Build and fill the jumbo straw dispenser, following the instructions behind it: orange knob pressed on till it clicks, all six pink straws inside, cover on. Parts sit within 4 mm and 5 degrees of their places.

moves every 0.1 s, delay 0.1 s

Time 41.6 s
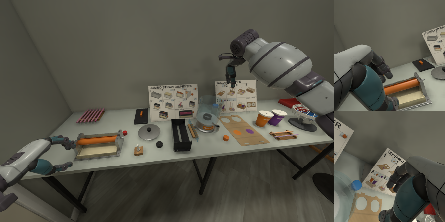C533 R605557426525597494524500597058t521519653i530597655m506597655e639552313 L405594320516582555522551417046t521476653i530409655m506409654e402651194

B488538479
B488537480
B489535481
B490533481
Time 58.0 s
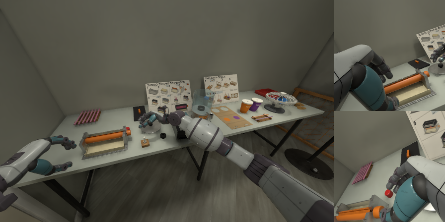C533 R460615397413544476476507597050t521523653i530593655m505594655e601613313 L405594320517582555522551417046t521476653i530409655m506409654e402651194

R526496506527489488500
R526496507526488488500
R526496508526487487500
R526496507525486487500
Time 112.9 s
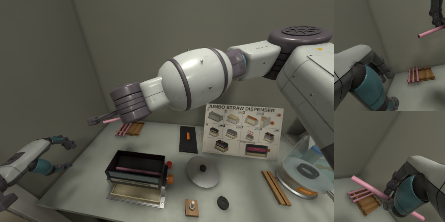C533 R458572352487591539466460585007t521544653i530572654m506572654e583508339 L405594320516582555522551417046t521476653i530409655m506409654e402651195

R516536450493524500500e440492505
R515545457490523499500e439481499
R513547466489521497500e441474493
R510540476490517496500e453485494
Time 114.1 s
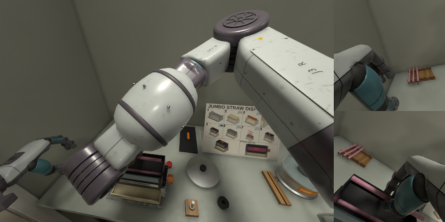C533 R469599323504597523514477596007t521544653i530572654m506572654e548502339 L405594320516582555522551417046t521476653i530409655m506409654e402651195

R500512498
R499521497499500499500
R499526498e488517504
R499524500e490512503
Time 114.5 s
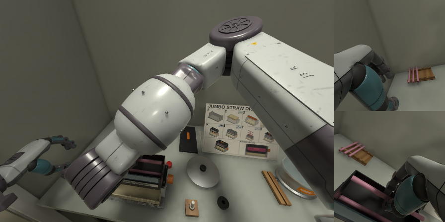C533 R469605322505597522514478597007t521544653i530572654m506572654e544507341 L405594320516582555522551417046t521476653i530409655m506409654e402651195

R500518500e494511503
R500511500e498508503
R501505500
hold
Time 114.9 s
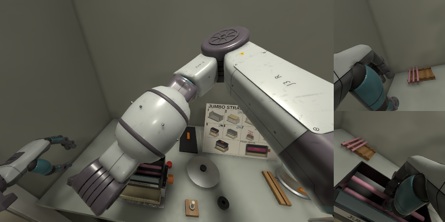C533 R469612322505598522514478597007t521544653i530572654m506572654e543510341 L405594320516582555522551417046t521476653i530409655m506409654e402651195

hold
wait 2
Rt501505499i500497499m500498499
Rt500499500i500499500m500499500
Ri500501500m500501500
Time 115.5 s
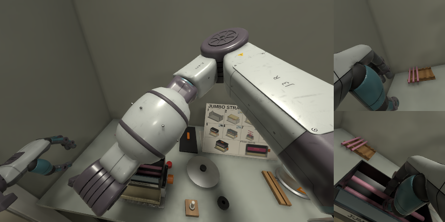C533 R469612322505598522514478597008t521544653i530572654m506572654e542511342 L405594320516582555522551417046t521476653i530409655m506409654e402651195

R500498500
R500488500t500500499i500501500m500502500
R499477501500499500500t500499500i500502500m500502500
R498470505500497500500t500496500i500504500m500504500e515476494
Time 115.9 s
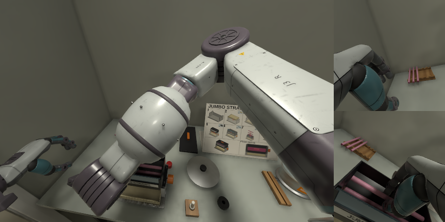C533 R469609322505597522513478597011t521542653i530574655m506574655e545508341 L405594320516582555522551417046t521476653i530409655m506409654e402651195

R496468512499494501500t500497500m500503500e525473493
R492468526498487501500i500502500e541476493
R487470539498480502500t500499500e554482493
R484474550497476502500e560489493
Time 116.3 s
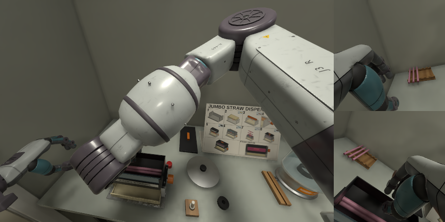C532 R466596329502598521500479598018t521539653i530577655m506577655e560498338 L405594320517582555522551417046t521476653i530409655m506409654e403651195

R482479556497474502500e561500495
R480486559497473502500e551507496
R479493560497473502500e539512498
R479498561496473502500e528517501
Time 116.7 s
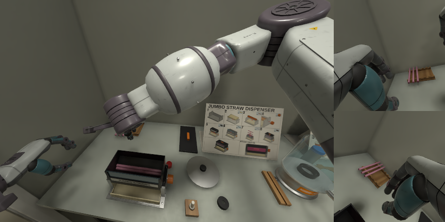C533 R459589349495599516469484594018t521539653i530577654m506577655e575498336 L405594320516582555522551417046t521476653i530409655m506409654e402651195

R479502561496473502500e517517503
R479506561497473503500e505517505
R479510558498474504500e492512506
R481512550499478505500e488510506
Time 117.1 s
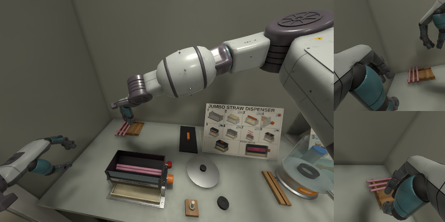C533 R449589373491599507436489576018t521539653i530577654m506577655e581503337 L405594320516582555522551417046t521476653i530409655m506409654e402651195

R484513541500483505500e487517508
R487517535501485504500e490530511
R487521535502485505500e491545514
R486528536502484505500e491561515 Le500499500
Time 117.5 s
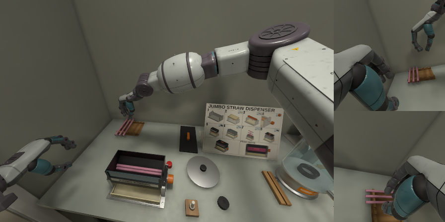C533 R442595393485599503416486552018t521539653i530577654m506577655e574515342 L405594320516582555522551417046t521476653i530409655m506409654e402651195

R485535535502484505500
R484540534503484506500
R484545531505485506500
R486547527506487506500e475570500
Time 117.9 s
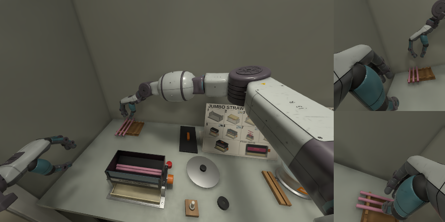C533 R435609407478597501407478531018t521539653i530577654m506577655e567547346 L405594320516582555522551417046t521476653i530409655m506409654e402651195

R487543523505489506500e472559496
R491533517504491504500e476543495
R494522511503494503500
R497511505
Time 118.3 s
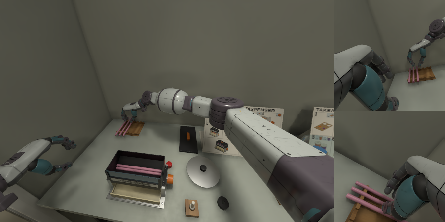C533 R430624415471596503406471516018t521539653i530577654m506577655e559563345 L405594320516582555522551417046t521476653i530409655m506409654e402651195

hold
R500499499501500500500
hold
R500502500
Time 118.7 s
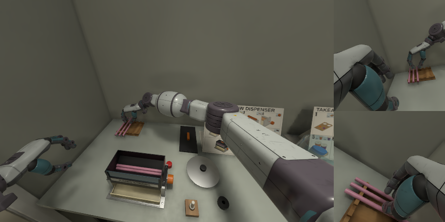C533 R429626417470595503406470513018t521539653i530577654m506577655e557567345 L405594320516582555522551417046t521476653i530409655m506409654e402651195

R499512500
R499522499501500499500
R500525498
R500519500
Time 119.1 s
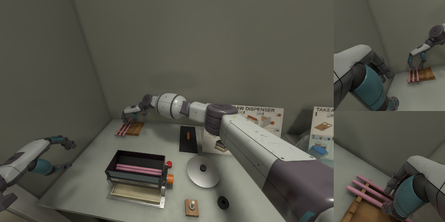C533 R429631417470595504405470512018t521539653i530577654m506577655e556570344 L405594320516582555522551417046t521476653i530409655m506409654e402651195

R501514500e497506498
R500510499e498503499
R500505500e500502499
Re500502500
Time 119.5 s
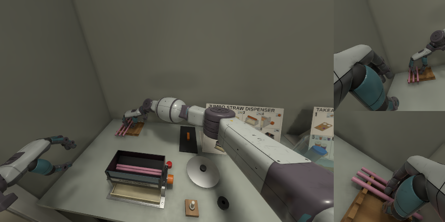C533 R429638416471595504405470512018t521539653i530577654m506577655e555573343 L405594320516582555522551417046t521476653i530409655m506409654e402651195

hold
hold
Rt500501500i499499500m500498500
Rt500504500i499495500m500495500
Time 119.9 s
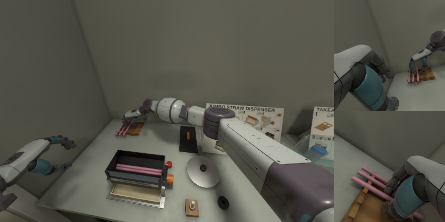C533 R429638416471595505405470512018t521539653i530577655m506577655e555573343 L405594320516582555522551417046t521476653i530409655m506409654e402651195

Rm500495500
Rt500504500i500495500m500499500
Rt500504500i500501500
Rt500504500
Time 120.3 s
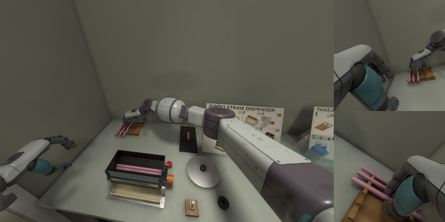C533 R429638416471595505405470512010t521543653i530573655m506574655e555573343 L405594320516582555522551417046t521476653i530409655m506409654e402651195

Rt500501499i500497499m500498499
Rt500503499i500492499m500496499
Rt501507497i500490497m500495498
Rt501509497
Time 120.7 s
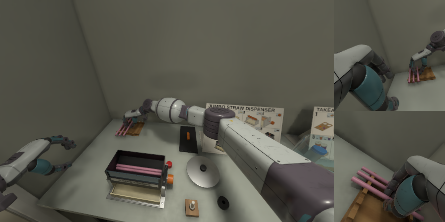C533 R429638416471595505405470512008t521544653i530572655m506573654e555573343 L405594320516582555522551417046t521476653i530409655m506409654e402651195

Rt501510497
Ri500493498
hold
hold
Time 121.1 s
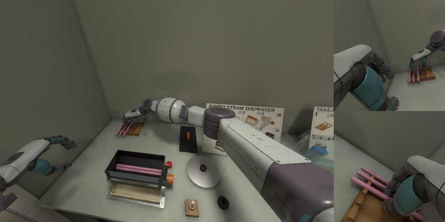C533 R429638417471595505405470513007t522544653i530572655m506572654e555573343 L405594320516582555522551417046t521476653i530409655m506409654e402651195

R500489500
R500476498500501500500
R501464495500504499500e516469506
R502460490500507498500e520457507
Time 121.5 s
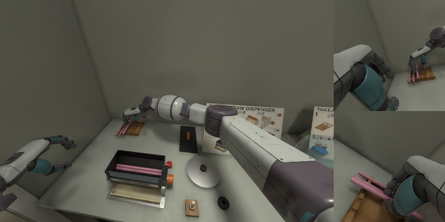C533 R430630415471596505405471515007t521544653i530571655m506572654e558567344 L405594320517582555522551417046t521476653i530409655m506409654e402651194

R501455485500510497500e520443507
R502454481499512497500e518431505
R502454480499513497500e512423501
R502455481500513497500
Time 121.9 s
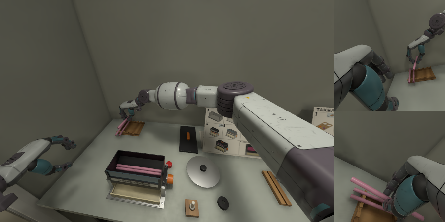C533 R431611409476597510408475531007t521544653i530571655m506572654e565539346 L405594320516582555522551417046t521476653i530409655m506409654e402651195

R502455481500513496500
R504458479499513496500
R505461477500513497500e503446487
R506464476500513498500e514475492
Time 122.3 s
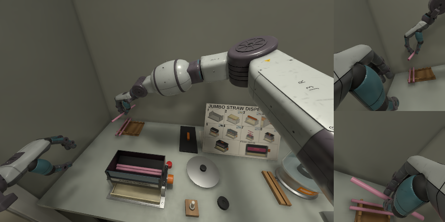C533 R433593401483597514415478547007t521544653i530571655m506572654e566510342 L405594320517582555522551417046t521476653i530409655m506409654e403651195

R510463471500516498500e520487494
R514461462500519499500e520480491
R517461452501521501500e519473488
R520467445502521502500e517475488
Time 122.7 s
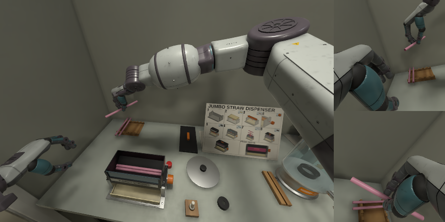C533 R438577385487597519430477568007t521544653i530571655m506572654e574502338 L405594320517582555522551417046t521476653i530409655m506409654e402651194

R523477442501520503500e515479489
R526485442500520504500e512482490
R528493441499520504500e505485492
R528501440499521503500e496486495
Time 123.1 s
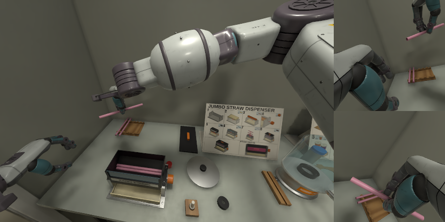C533 R447570364486596524451472583007t521544653i530571655m506572654e580496335 L405594320517582555522551417046t521476653i530409655m506409654e402651195

R527509442498522502500e484489498
R526520443497523500500e473492502
R524531448496523499500e460499505
R522540453496523497500e450502507
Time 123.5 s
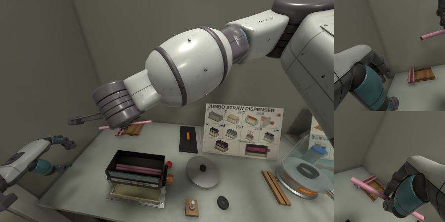C533 R460577338490596526484472595007t521544653i530571655m506572654e572492335 L405594320516582555522551417046t521476653i530409655m506409654e402651195

R519547461496521495500e443505507
R515548468496519494500e445513508
R511541477497515495500e455519508
R508531484497511496500e470519507
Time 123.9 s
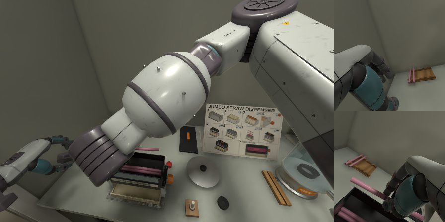C533 R468595325500597524509476597007t521544653i530571655m506572654e552497338 L405594320516582555522551417046t521476653i530409655m506409654e402651195

R505518491498506497500
hold
hold
hold
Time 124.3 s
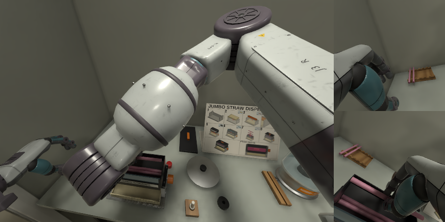C533 R469599322503597522514477596007t521544653i530571655m506572654e547500339 L405594320516582555522551417046t521476653i530409655m506409654e402651195

R500503500499501499500
R500513500499502498500
R499523499499503498500
R499526499e485517504
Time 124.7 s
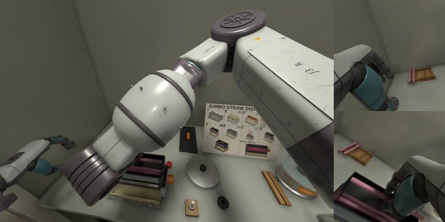C533 R469604322506598521516478596007t521544653i530571655m506572654e544504340 L405594320516582555522551417046t521476653i530409655m506409654e402651195

R499524500e488515503
R500518500e492511502
R501512499
R501505500
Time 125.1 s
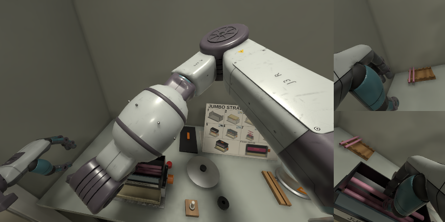C533 R469612322506598521516478596007t521544653i530571655m506572654e541509341 L405594320516582555522551417046t521476653i530409655m506409654e402651195

R500502500
hold
hold
Rt501507498i499494498m500498500
Rt500503499i500498499m500499500
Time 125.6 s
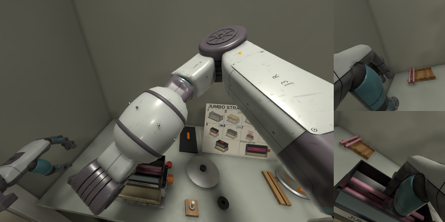C533 R469613322506598521516478596007t521544653i530571655m506572654e541510341 L405594320516582555522551417046t521476653i530409655m506409654e402651195

Rt500499500i500501500m500500499
R500498500m500501499
R500487500t500499500i500501500
R500476501i500501500m500502500
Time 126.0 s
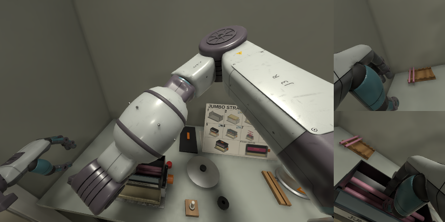C533 R469612322506598521516478596010t521543653i530573655m505573654e541509341 L405594320516582555522551417046t521476653i530409655m506409654e402651195

R498469506500498500500t500497500i500503500m500503500e515477494
R495468512499494501500m500503500e522474492
R489468527499486501500i500504500e538475493
R484470541498479502500i500502500m500501501e553482494
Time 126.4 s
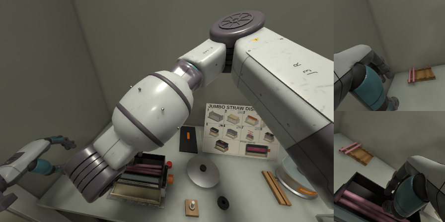C533 R467599326504598521510479597016t521540653i530576655m505576654e552498338 L405594320517582555522551417046t521476653i530409655m506409654e402651195

R481474551497475502500t500499500e559491495
R479479555496474502500e555499496
R477486558496473502500e547508498
R475493560497473502500e537515501
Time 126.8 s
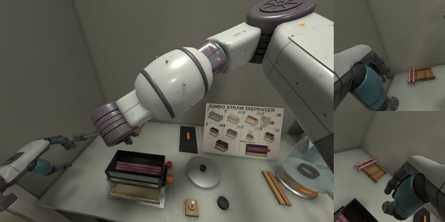C533 R458589346497599516476484596018t521539653i530577655m505577655e572496336 L405594320516582555522551417046t521476653i530409655m506409654e402651195

R475500560497473503500e525518503
R475502561496473503500e514517504
R475505560497473503500e505518506
R475509558498474504500e493516507
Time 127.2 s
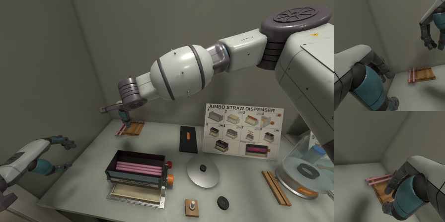C533 R447589371492599508441489580018t521539653i530577655m505577655e577502338 L405594320516582555522551417046t521476653i530409655m506409654e402651195

R478512550499478505500e486513507
R482515542500482505500
R483517536501484505500
R484522536501484505500
